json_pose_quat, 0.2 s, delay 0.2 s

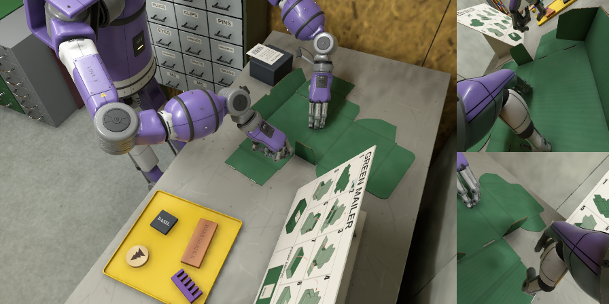R 531 -76 69, -3 2 -100, 99 16 -2, 21, tips 16 21 106, 17 71 107, 6 44 73, -10 40 65. L 559 192 15, 3 -2 -100, -35 94 -3, 96, tips 15 13 122, 21 -106 124, 4 -106 125, -13 -107 122. Base. Camera 799 -704 914, -35 53 -77, 87 50 -5
{"right": {"position": [0.531, -0.076, 0.069], "rotation": [0.015, -0.647, -0.763, 0.003], "gripper": 0.021, "thumb": [0.016, 0.021, 0.106], "index": [0.017, 0.071, 0.107], "middle": [0.006, 0.044, 0.073], "ring": [-0.010, 0.040, 0.065]}, "left": {"position": [0.559, 0.192, 0.015], "rotation": [0.013, -0.177, 0.984, -0.015], "gripper": 0.096, "thumb": [0.015, 0.013, 0.122], "index": [0.021, -0.106, 0.124], "middle": [0.004, -0.106, 0.125], "ring": [-0.013, -0.107, 0.122]}, "base": [0.000, 0.000, 0.000]}

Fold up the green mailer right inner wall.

{"right": {"position": [0.503, -0.100, 0.049], "rotation": [-0.004, -0.525, -0.851, -0.029], "gripper": 0.024, "thumb": [0.016, 0.020, 0.107], "index": [0.016, 0.074, 0.107], "ring": [-0.010, 0.040, 0.066]}, "left": {"position": [0.550, 0.193, -0.004], "rotation": [0.000, -0.170, 0.986, 0.000], "gripper": 0.089, "thumb": [0.018, 0.008, 0.123], "middle": [0.007, -0.094, 0.128]}}
